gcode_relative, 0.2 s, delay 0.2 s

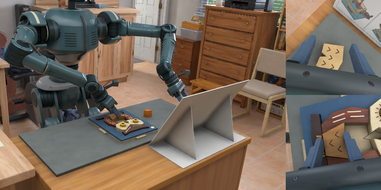R 412 4 54, 1 62 -79, 100 0 1, 39. L 553 337 78, 56 32 -77, 49 -87 -1, 66. Base. Camera 1456 -781 633, -69 63 -35, 65 76 7

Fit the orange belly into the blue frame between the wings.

T1 G91 G1 X-0.1 Y0.0 Z2.9 A0.0 B0.0 C0.0 S28.9
